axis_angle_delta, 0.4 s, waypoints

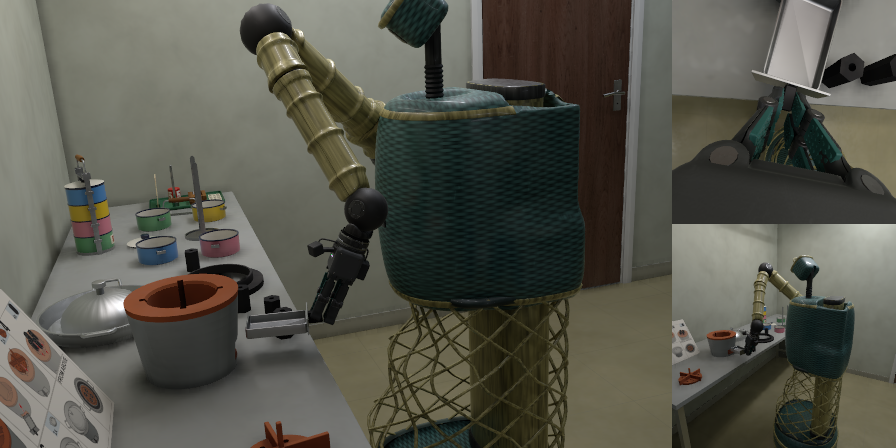R 409 234 84, 43 -8 -90, -21 -98 -1, 13. Base. Camera 686 1503 639, -23 -93 -27, -96 26 -8

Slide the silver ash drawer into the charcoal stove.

position: 1.8 -0.1 -3.1; rotation: 0.67 -0.74 -0.07 0.6; gripper: 0.0
